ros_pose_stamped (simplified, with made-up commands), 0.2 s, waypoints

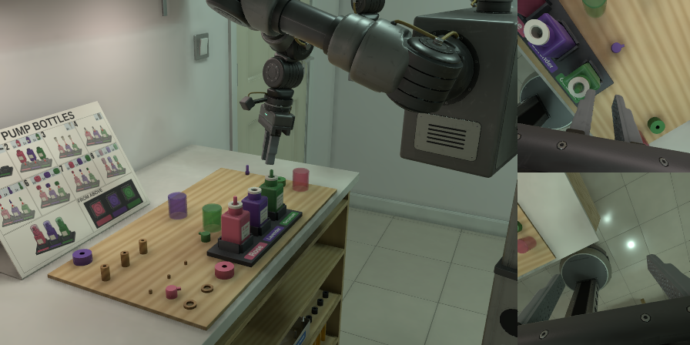R 488 -311 299, 0 0 -100, 0 -100 0, 110. L 485 140 158, 9 13 -99, 83 -56 0, 24. Base. Camera -285 1118 595, 59 -72 -36, -77 -63 0
right_pose: {position: {x: 0.4875, y: -0.3106, z: 0.2990}, orientation: {x: 1.000, y: 0.000, z: 0.000, w: 0.000}}
right_gripper: {position: 0.1100}
left_pose: {position: {x: 0.4850, y: 0.1401, z: 0.1584}, orientation: {x: -0.881, y: -0.465, z: -0.074, w: 0.037}}
left_gripper: {position: 0.0240}
base: {forward: 0.0000, left: 0.0000, turn_left: 0.000}

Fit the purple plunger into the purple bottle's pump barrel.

right_pose: {position: {x: 0.4883, y: -0.3117, z: 0.2983}, orientation: {x: 1.000, y: 0.000, z: 0.000, w: 0.000}}
left_pose: {position: {x: 0.5798, y: 0.0656, z: 0.1217}, orientation: {x: -0.969, y: -0.209, z: -0.129, w: 0.027}}
